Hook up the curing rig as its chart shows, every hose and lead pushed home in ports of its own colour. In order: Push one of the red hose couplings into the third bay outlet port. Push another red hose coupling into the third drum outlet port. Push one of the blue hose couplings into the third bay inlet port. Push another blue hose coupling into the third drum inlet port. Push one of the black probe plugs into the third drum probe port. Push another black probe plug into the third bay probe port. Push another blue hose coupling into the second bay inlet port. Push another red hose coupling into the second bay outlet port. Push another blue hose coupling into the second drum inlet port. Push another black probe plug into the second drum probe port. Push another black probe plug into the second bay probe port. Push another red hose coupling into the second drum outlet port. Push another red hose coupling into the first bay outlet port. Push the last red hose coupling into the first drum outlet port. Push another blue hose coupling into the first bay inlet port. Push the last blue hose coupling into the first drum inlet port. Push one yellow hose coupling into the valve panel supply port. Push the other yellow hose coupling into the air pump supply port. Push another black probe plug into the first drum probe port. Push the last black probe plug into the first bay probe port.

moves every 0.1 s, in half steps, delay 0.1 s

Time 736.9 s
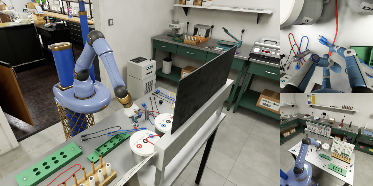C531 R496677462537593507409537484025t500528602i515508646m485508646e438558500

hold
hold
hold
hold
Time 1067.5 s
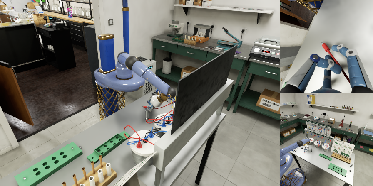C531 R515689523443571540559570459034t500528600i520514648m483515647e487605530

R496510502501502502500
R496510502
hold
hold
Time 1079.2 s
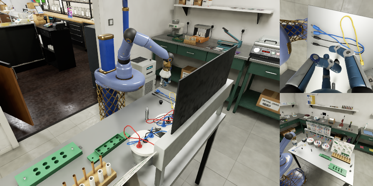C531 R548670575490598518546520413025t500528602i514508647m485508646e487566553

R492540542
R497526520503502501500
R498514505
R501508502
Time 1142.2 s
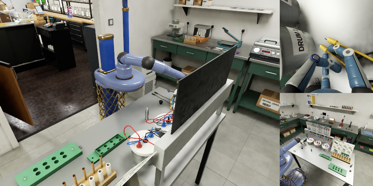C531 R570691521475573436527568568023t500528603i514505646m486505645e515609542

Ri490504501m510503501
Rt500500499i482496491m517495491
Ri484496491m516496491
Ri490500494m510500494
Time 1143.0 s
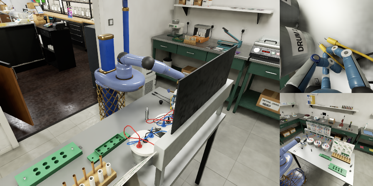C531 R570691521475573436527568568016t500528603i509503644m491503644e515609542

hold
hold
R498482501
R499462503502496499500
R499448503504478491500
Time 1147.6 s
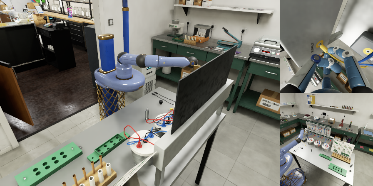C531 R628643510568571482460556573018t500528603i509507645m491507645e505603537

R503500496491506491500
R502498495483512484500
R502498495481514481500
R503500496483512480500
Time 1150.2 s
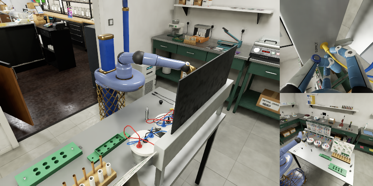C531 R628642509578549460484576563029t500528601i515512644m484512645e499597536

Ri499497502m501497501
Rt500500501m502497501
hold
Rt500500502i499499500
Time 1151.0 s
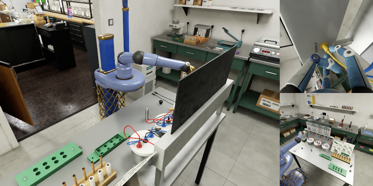C531 R628642509577549460484576563026t500528602i515509646m485509647e499597536

hold
hold
R482490509
R462482522501502502500
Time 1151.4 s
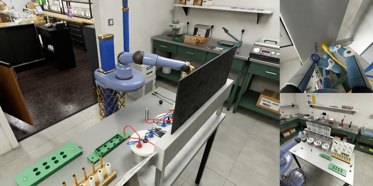C531 R628642509577549460484576563026t500528603i515509646m485509647e498596536

R436476537510510506500
R419476548520520512500
R411482555528530519500
R413488554532538524500
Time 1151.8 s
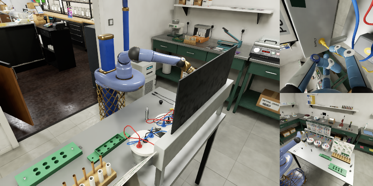C531 R614638517571556457487569571026t500528603i515509646m485509647e489585538

R418496551535546525500
R422504549533550526500
R425510546532554526500
R427516542530556527500e527482522
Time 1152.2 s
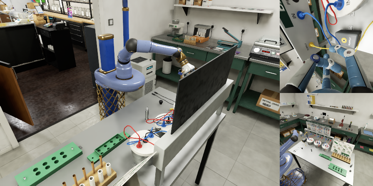C531 R596638527546576453504550586026t500528603i515509646m485509647e489576544

R431524536525558527500
R433532532522560529500
R436544524519562528500
R441556517515562528500
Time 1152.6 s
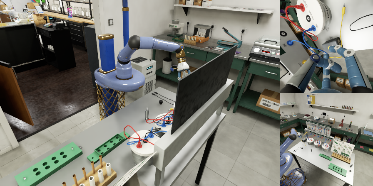C531 R581644534512589455533539586026t500528603i515509646m485509647e495575547

R452570502509560527500
R464582492506558529500
R480592479503556528500
R491596469499550525500
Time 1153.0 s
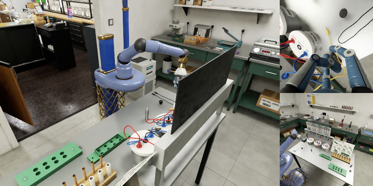C531 R571657534483591462557541571026t500528603i515509646m485509647e504581547

R500590466496538518500e560600489
R504580469496524513500e540608482
R502558479497512506500e519580484
R499536489
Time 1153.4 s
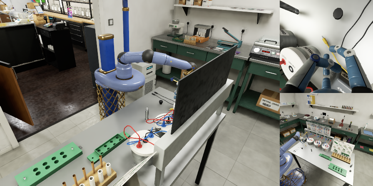C531 R570677527459586470568551552026t500528603i515509646m485509647e517604545

R497516495
R499508498
R502504499
hold
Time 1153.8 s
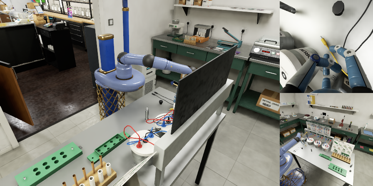C531 R570680526459586469569552551026t500528603i515509646m485509647e517606544

hold
hold
hold
R490516489499502503500
R482532478499504503500e497510495
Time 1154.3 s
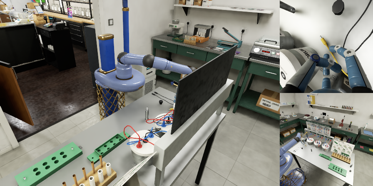C531 R570680526459586469569552551026t500528603i515509646m485509647e517606544

R479540473497504504500e498508496
R478536475497504504500e498508496
R485530485
R493526490
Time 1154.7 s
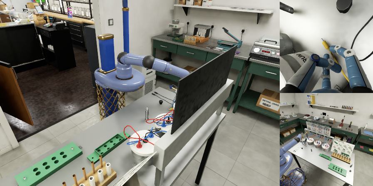C531 R566688521455584469569554548026t500528603i515509646m485509647e517609543

R499518498
R500514500m499501500
R500512500i500503502m498504502
Ri501507504m497508503
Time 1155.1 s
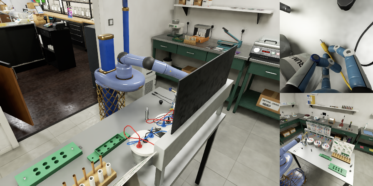C531 R565691520456584469569554548023t500528603i514505645m486505645e517610543

Ri501510504m496513504
Ri502514504m495517505
Rt500500499i504518504m494519504
Ri503517504m497518504
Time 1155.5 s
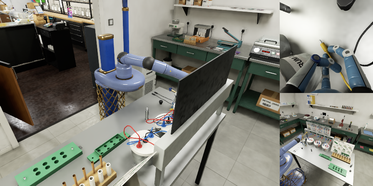C531 R565691520455584469569554548023t500528603i513506646m486506646e517610543

Ri483495491m517495491
Rm517495491
Rt500500501i486495492m514495492
Ri490501496m509501496
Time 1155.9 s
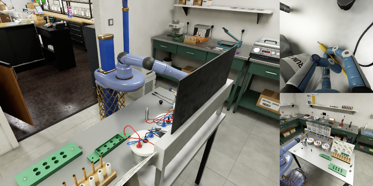C531 R566691520455584469569554548016t500528602i509504643m491504643e517610543

Ri491503497m509503497
Rt500500498
Rt500499497
hold
hold
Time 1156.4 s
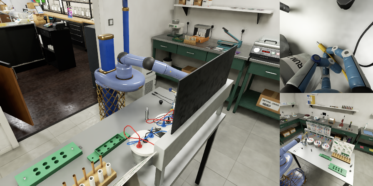C531 R565692520456584469569554548015t500527600i509504643m491504643e517611543

R499500498
R500484500
R500462500498502496500
R501442502497512481500t500501502i490499495m510499495
R502432504498522461500t500501503i488497494m512497494
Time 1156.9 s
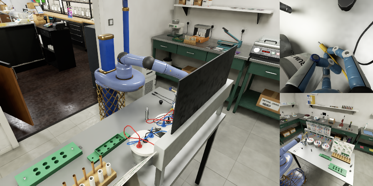C531 R566687520457585469570553547017t500527600i509506644m491506644e514605542

R503426505497530450500t500501502i487497493m513497493
R506426508497532445500t500500499i486496492m514496492
R514428513497534445500t500499497i485496491m515496491
R516430514497534443500t500499498
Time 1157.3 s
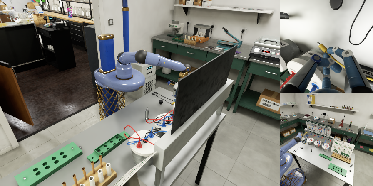C531 R568673522483594472592525529016t500528601i509505644m491505643e497592538

R523434518497532443500
R530436518497532443500
R537440519498532445500
R542444516497532445500e458474506
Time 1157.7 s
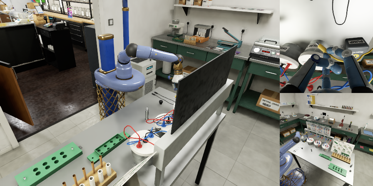C531 R573661525511595470599491509015t500527600i508504643m491505643e486584538

R548448514496532444500e471480506
R554452513496532444500
R562456511497530445500
R568462510498530447500
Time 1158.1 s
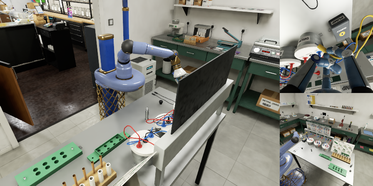C531 R585648528541582460585450486015t500527600i509504643m491505643e481578540

R577476505496530448500
R583492500495528451500e555534494
R580526493497526454500e563562483
R569556489497522459500
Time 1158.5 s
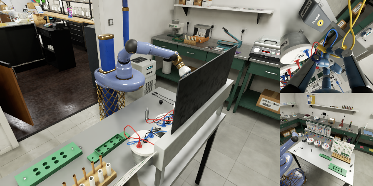C531 R601644529557563448558424472015t500527600i508504643m491505643e492584540

R546574492495516469500
R523574497496510479500
R509556500496506488500
R502536499
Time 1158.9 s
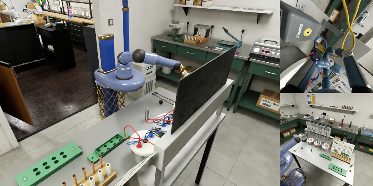C531 R610656527562551441541414468015t500527600i508504643m491505643e499596537

R500520500
R500510500
hold
R500500500
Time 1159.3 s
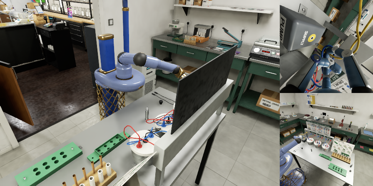C531 R610661527563549440539413469015t500527600i508504643m491505643e501600536

hold
hold
hold
hold
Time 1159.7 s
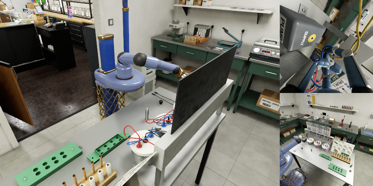C531 R610662527563549440539413469015t500527600i508504643m491505643e501600536

R498510505504500491500e497498499
R497518511510500484500e495498498
R497520506507500487500e495506496
R498514501e498508496
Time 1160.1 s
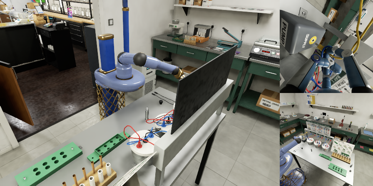C531 R610664528566547442532412465015t500527600i508504643m491505643e500601536

R500510496e502506499
R500508496
R501508497
R501508497
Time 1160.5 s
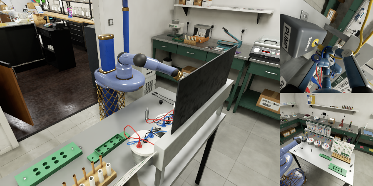C531 R610666528566547442532412465015t500527600i508504643m491505643e501602535

R500508500
R500506500
hold
R500504500
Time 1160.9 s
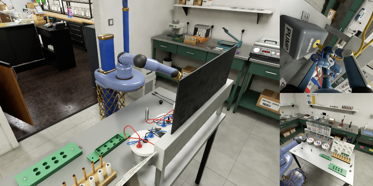C531 R610667527566547442532412465015t500527600i508504643m491505643e501603535

hold
hold
R500500500507500510500
R501500502514498518500
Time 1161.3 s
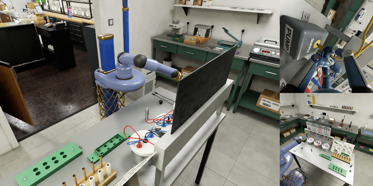C531 R610668527566547442532412465015t500527600i508504643m491505643e501602535

R501500502518496522500
R501500502518498522500
R502500499517498525500
R503500501517498525500
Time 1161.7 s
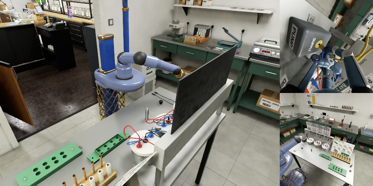C531 R610668528558563449545423456015t500527600i508504643m492505643e502597538

R500502500519498524500
R500504500518498522500
R500508500516496523500
R500512500516498523500e521504510
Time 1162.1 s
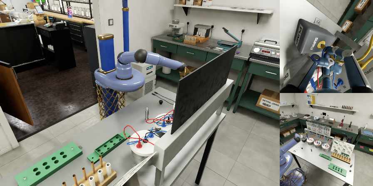C531 R610668528548577459558437448016t500527600i508505643m491507643e504595539

R497516499513498516500t500500499
R498520501i485494491m515493491
R495522503
R496522505t500500501
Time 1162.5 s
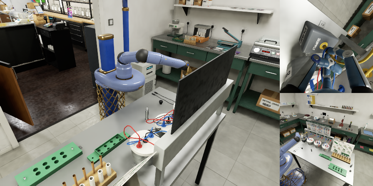C531 R609669528542584464563445445018t500527599i508508644m491509644e505596540

R496518505
R497516504t500501502i486492491m515491491
R500508500
R503500496
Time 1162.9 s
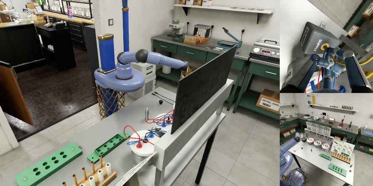C531 R609670529542583464563445445021t500528601i508510644m491511644e505596540

R504494495
R503490496t500499498i486494491
R502490499i486497492m515496492
hold
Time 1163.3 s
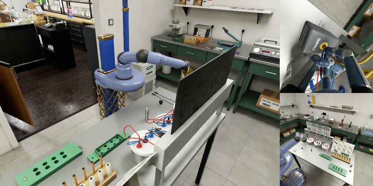C531 R609669528541584465563446445016t500528601i508505643m491506643e506596540

Ri486499492
Rt500500501i486499492
Ri503503499m498502498
Rt500501502i507504499m493504499
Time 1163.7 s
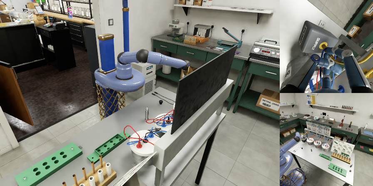C531 R610669528541584465564446445015t500527600i507504643m491506644e506596540

Ri507504499m493504499
Rt500501502i510505502m491505500
Rt500500501i505503504m496502503
Rt500499498i501500503m501499503
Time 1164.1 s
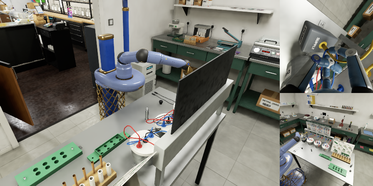C531 R610668528541584465563446445028t500528602i516509642m483511642e506595540

Ri498499502m504497502
Ri498499502m503498502
hold
hold
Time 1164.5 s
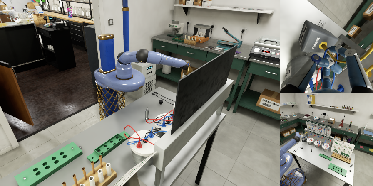C531 R610668528541584465563446445026t500527600i515509646m485509646e506595540

Rt500501501
hold
Rt500501502
R498496501
R495482503
R488460508
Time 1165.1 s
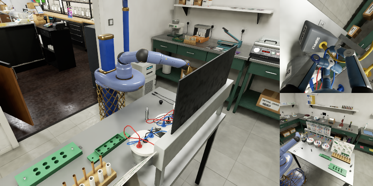C531 R609667528541584465563446445026t500529602i515509647m485509647e505594540

R478432518
R468410525502502504500
R459404530510502511500
R452410534519502519500
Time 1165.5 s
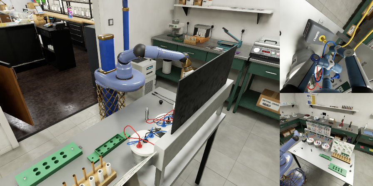C531 R603650533539586466564449443026t500529602i515509647m485509647e499585543

R439426538527502526500
R429446541530502532500
R423476542534502534500
R422504540535504538500
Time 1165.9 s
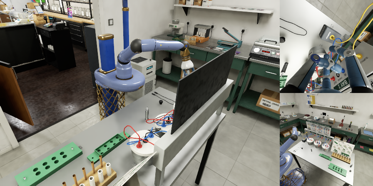C531 R591639541523595481570470435026t500529602i515509647m485509647e496580544

R422524536538504539500e501526484
R425534534538504539500e505536479
R426544531538504539500e509542478
R430548530539504541500e509546478
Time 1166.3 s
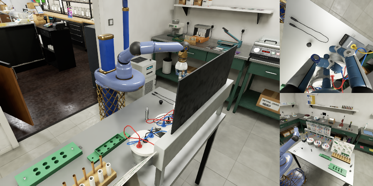C531 R572646550495599509571510430026t500529602i515509647m485509647e494585540

R429552528539504541500e508550476
R431556529536502540500e504542482
R430564530534502536500e507532487
R432570530534504534500e504526491
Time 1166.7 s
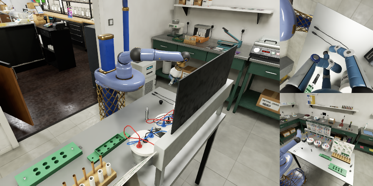C531 R557657557470589534562545436026t500529602i515509647m485509647e495593536

R436576529530504532500e504538487
R441582526525502527500e506544486
R454582524518502518500e506532490
R467574519510502511500e503524494
